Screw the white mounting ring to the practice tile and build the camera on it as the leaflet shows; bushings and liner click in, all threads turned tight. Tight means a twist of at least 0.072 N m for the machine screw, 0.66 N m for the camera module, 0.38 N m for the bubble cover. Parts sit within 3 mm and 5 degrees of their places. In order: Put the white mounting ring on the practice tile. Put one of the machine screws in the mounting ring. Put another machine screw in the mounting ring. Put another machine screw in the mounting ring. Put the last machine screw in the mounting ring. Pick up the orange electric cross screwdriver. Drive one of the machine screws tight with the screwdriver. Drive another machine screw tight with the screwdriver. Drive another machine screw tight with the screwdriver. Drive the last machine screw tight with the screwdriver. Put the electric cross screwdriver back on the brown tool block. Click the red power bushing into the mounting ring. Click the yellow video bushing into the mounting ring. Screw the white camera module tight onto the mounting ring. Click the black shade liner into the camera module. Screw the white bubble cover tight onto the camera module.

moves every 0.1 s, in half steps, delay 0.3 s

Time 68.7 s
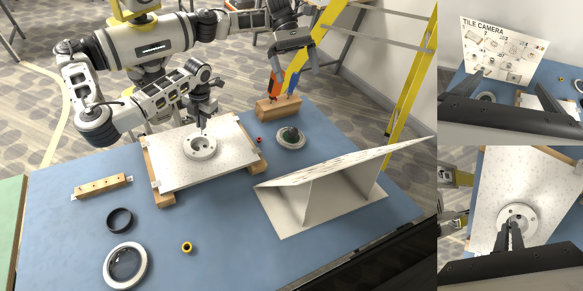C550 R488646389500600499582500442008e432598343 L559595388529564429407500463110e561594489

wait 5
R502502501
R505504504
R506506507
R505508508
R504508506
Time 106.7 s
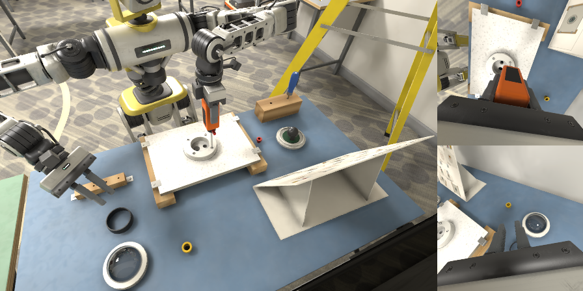C550 R435630313570564469460500408021e334593365 L496621375500600500538500407042e547569426

hold
hold
hold
hold
L500516500
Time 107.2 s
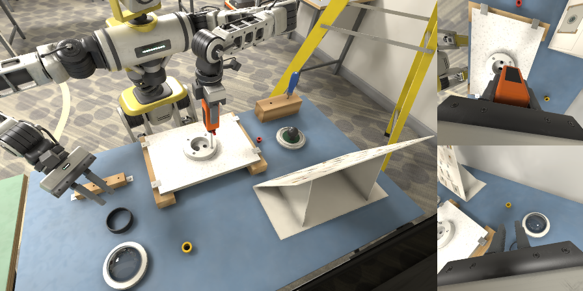C550 R435630313570564469460500408021e334593365 L496621375500600500538500407042e547570426

hold
hold
hold
hold
hold
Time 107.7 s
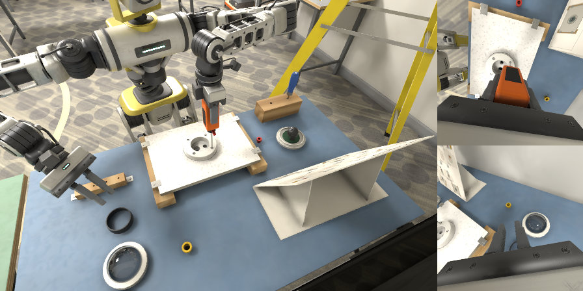C550 R435630313570564469460499408021e334592365 L496621375500600500538500407042e547570426

L500516500
hold
hold
hold
hold
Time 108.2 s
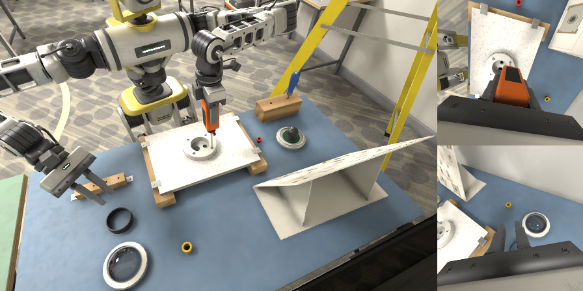C550 R435630313570564469460500408021e334593365 L496622375500600500538500407042e547570426

L500516500
hold
hold
hold
hold
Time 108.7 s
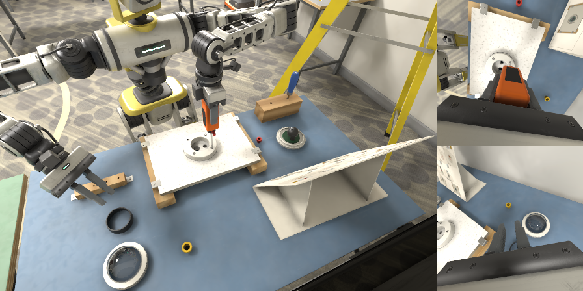C550 R435630313570564469460500408021e334593365 L496622376500600500538500407042e547570426

hold
hold
hold
hold
hold
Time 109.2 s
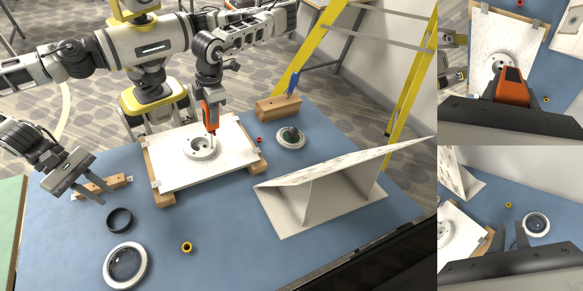C550 R435630313570564469460499408021e334593365 L496622376500600500539500408042e547570426

L500516500
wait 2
L500502500500502500500
L498490499500500500500
L498480499
L497472501
